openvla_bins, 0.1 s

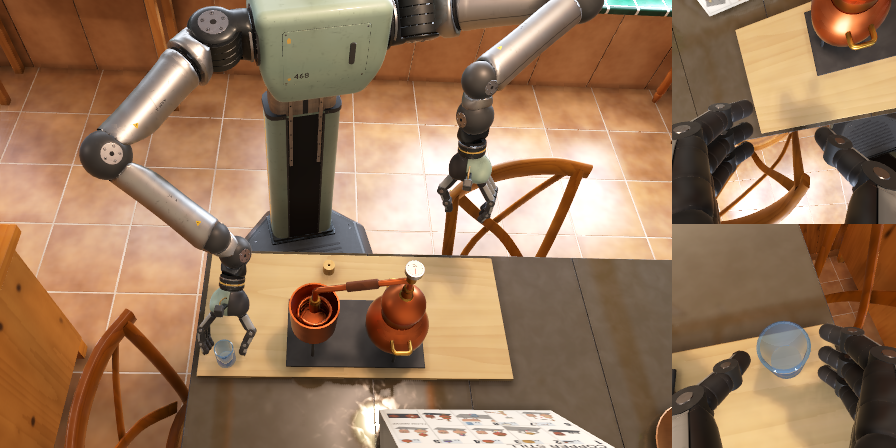R -264 293 1385, -13 98 17, -99 -13 2, 65, tips 0 -42 145, 23 41 147, 0 41 146, -23 41 147. L 300 -36 1334, 5 81 59, -94 -15 29, 59, tips 0 39 145, 23 -37 147, 0 -37 147, -23 -37 146. Base. Camera 2164, 5 -56 -82

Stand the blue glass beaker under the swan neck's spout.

128 129 129 128 128 128 133 128 128 128 128 128 128 128 128 128 128 128 128 128 128 128 128 128 128 117 128 128 128 128 128 128 128 128 128 128 128 128 128 128 128
